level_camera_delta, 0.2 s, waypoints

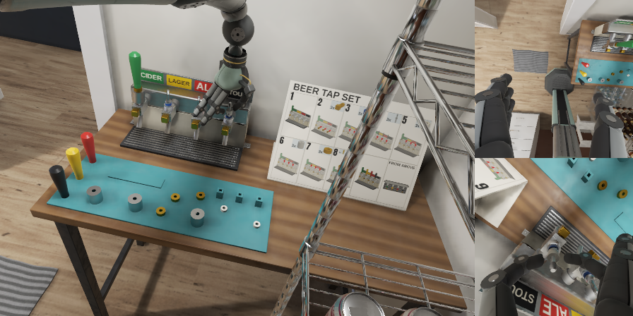R 37 500 765, 1 100 -1, -82 0 -57, 28, tips 0 -24 128, 23 98 133, 0 22 130, -23 96 135. L -572 128 760, 0 100 0, 98 0 -17, 126, tips 0 76 145, 23 -74 147, 0 -74 147, -23 -74 147. Base. Camera 671, 8 66 75, 99 -12 0

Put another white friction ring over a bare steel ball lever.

R499475496499500501501t500500500i500505495m500500500r500506494 L500500500500500500500 B500500500
